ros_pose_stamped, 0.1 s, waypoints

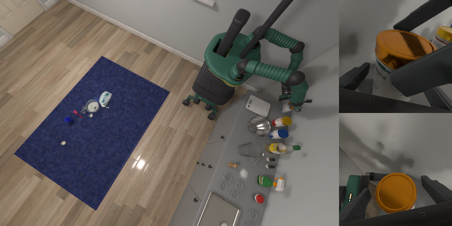R 689 -73 925, 49 50 -71, 72 -70 0, 110. L 693 -83 846, 59 -70 -41, -77 -64 -1, 110. Base. Camera -144 -1054 2012, -11 28 -95, 86 50 4
right_pose: {position: {x: 0.6887, y: -0.0729, z: 0.9250}, orientation: {x: -0.853, y: -0.359, z: -0.350, w: 0.148}}
right_gripper: {position: 0.1100}
left_pose: {position: {x: 0.6935, y: -0.0834, z: 0.8457}, orientation: {x: 0.761, y: -0.356, z: 0.493, w: 0.227}}
left_gripper: {position: 0.1100}
base: {forward: 0.0000, left: 0.0000, turn_left: 0.000}

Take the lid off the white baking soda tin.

right_pose: {position: {x: 0.6886, y: -0.0729, z: 0.9258}, orientation: {x: -0.851, y: -0.354, z: -0.359, w: 0.146}}
left_pose: {position: {x: 0.6939, y: -0.0832, z: 0.8462}, orientation: {x: 0.761, y: -0.352, z: 0.496, w: 0.226}}
